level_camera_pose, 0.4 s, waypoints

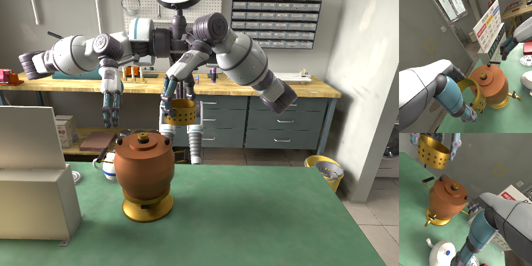R -294 374 913, -1 100 -1, 13 -1 -99, 119, tips 22 -24 146, 30 140 148, 5 140 149. L -54 289 796, -1 100 0, 60 0 80, 92, tips 22 -2 154, 30 -116 157, 6 -114 154. Base. Camera 1482, 1 43 90, 100 -2 0
R426594478499600499513499401119t500500500i500500500m500500500 L487572449499600500560500580092t500500500i500500500m500500500 B500500500

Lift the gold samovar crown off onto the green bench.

R442585460500600499512499401119t500500499i500500501 L509581455500600501560500580078t501460498i499519502m500519498
